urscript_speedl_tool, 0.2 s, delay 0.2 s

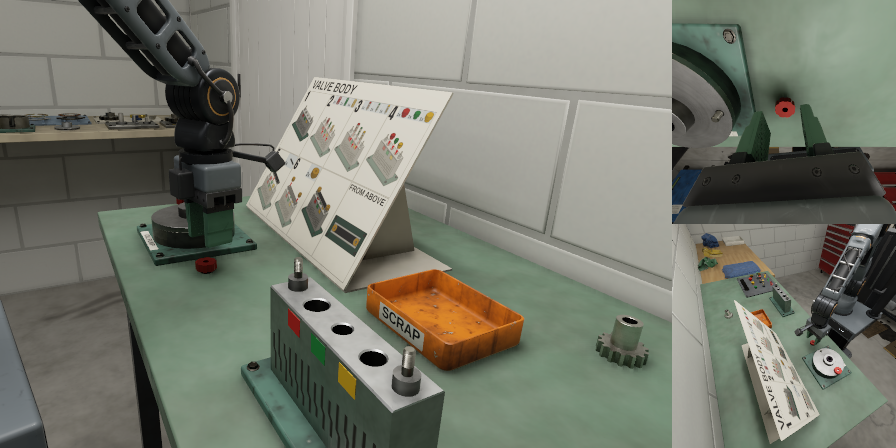R -170 236 632, 1 100 0, 66 -1 -75, 40. Camera 297, 1 33 95, 100 -4 0

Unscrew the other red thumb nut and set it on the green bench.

speedl(in_tool([0.007, -0.091, -0.040, 0.00, 0.00, 1.76]), a=5)
rq_move(163)
